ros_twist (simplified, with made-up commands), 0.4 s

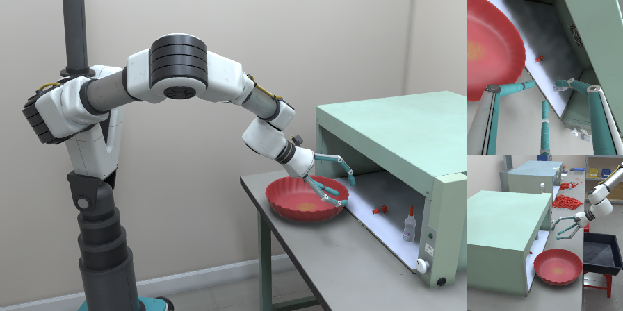R 710 42 127, 70 32 -64, 65 -65 39, 50, tips 0 -31 200, 28 16 200, -27 15 199. Camera 676 -1101 685, -21 91 -37, 98 21 -4

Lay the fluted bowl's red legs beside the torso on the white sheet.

twist: {linear: {x: -0.004, y: -0.001, z: 0.001}, angular: {x: 0.00, y: 0.00, z: 0.00}}
gripper: {position: 0.050}
thumb: {thumb_x: 0.000, thumb_y: 0.000, thumb_z: 0.000}
index: {index_x: 0.000, index_y: 0.000, index_z: 0.000}
middle: {middle_x: 0.000, middle_y: 0.000, middle_z: 0.000}
